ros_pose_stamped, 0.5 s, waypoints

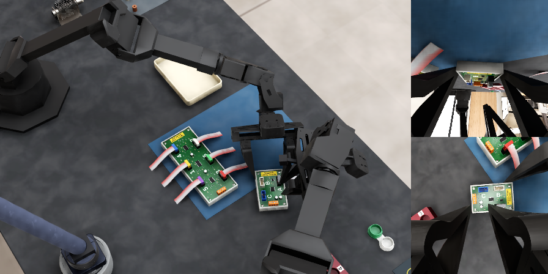R 416 -91 70, -35 19 -92, 47 88 0, 26. L 422 -24 19, -33 -63 -71, 89 -46 -1, 59. Camera -41 -591 1293, 26 47 -84, 85 -52 -3
right_pose: {position: {x: 0.4157, y: -0.0915, z: 0.0702}, orientation: {x: -0.237, y: -0.950, z: -0.049, w: 0.197}}
right_gripper: {position: 0.0257}
left_pose: {position: {x: 0.4220, y: -0.0241, z: 0.0193}, orientation: {x: 0.788, y: 0.482, z: -0.328, w: 0.197}}
left_gripper: {position: 0.0594}

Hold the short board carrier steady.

right_pose: {position: {x: 0.4351, y: -0.0577, z: 0.0455}, orientation: {x: -0.233, y: -0.950, z: -0.049, w: 0.203}}
left_pose: {position: {x: 0.4223, y: -0.0243, z: 0.0194}, orientation: {x: 0.788, y: 0.482, z: -0.329, w: 0.196}}
left_gripper: {position: 0.0493}
